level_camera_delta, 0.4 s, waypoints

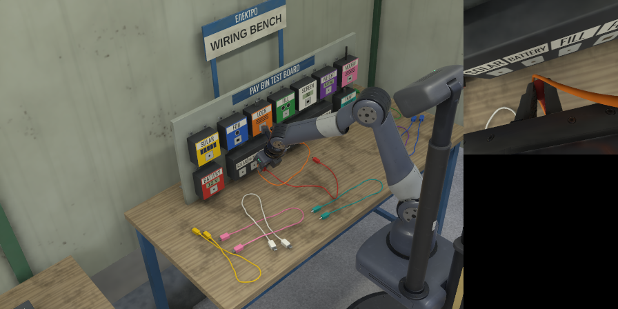R 16 1173 1530, -31 87 39, 78 -1 63, 14. Base. Camera 1242, -5 58 81, 100 8 0

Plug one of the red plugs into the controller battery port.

R498501502504499504486 B500500500
